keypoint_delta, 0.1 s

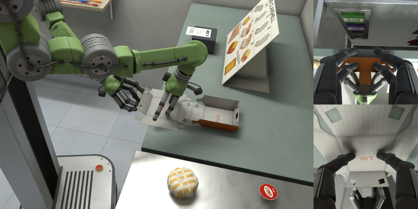R 55 744 806, -32 94 8, -24 0 -97, 43, tips 19 -28 146, 18 31 147, -18 99 132, -18 -99 132. L -46 756 829, 79 58 -19, 23 0 97, 34, tips 18 25 146, 18 -25 147, -18 -25 147, -18 25 147. Base. Camera 1616, 2 68 73, 100 -3 0

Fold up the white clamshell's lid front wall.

R500507498498500501499500501t500499500i500499501m500500500r500501500 L529470493480528510478527501t500500501i500500500m500500500r500500500 B500500500
